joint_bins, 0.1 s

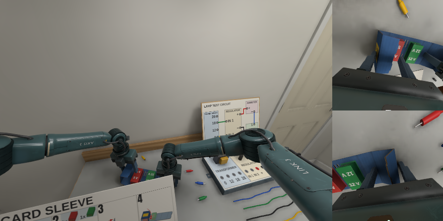R joints 78 20 -108 88 -102 67 -90, 441 -62 14, 0 0 -100, -30 -95 0, 61. L joints 87 30 -111 84 -83 63 -146, 495 132 68, -5 -12 -99, -30 -95 13, 61. Torso joints 486. Base. Camera 119 -10 593, 88 -10 -47, -11 -99 0

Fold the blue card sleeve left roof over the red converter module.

128 128 128 128 128 128 128 142 129 124 128 129 127 130 134 142 128 128 128 128
